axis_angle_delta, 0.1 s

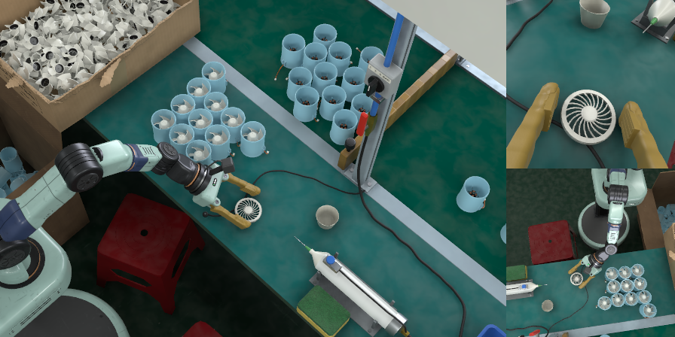R 493 -243 20, 40 -71 -58, -88 -48 -2, 67. Camera -63 -751 1541, 36 32 -87, 69 -72 2

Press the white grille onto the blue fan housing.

position: 0.0 -0.1 -0.1; rotation: -0.56 0.46 0.69 0.2
